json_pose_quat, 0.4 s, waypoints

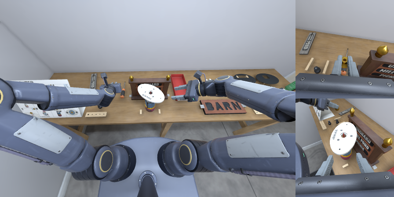R 371 -181 277, 34 71 -61, 91 -43 0, 60. L 502 194 231, 85 7 -52, 7 -100 0, 13. Base. Head -3 56. Camera 42 -4 729, 55 -3 -83, -6 -100 0
{"right": {"position": [0.371, -0.181, 0.277], "rotation": [0.234, -0.758, -0.482, -0.371], "gripper": 0.060}, "left": {"position": [0.502, 0.194, 0.231], "rotation": [0.020, -0.871, -0.031, -0.489], "gripper": 0.013}, "base": [0.000, 0.000, 0.000], "head": [-0.056, 0.983]}

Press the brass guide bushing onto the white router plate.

{"left": {"position": [0.455, 0.054, 0.268], "rotation": [-0.075, -0.863, 0.136, -0.481], "gripper": 0.000}}
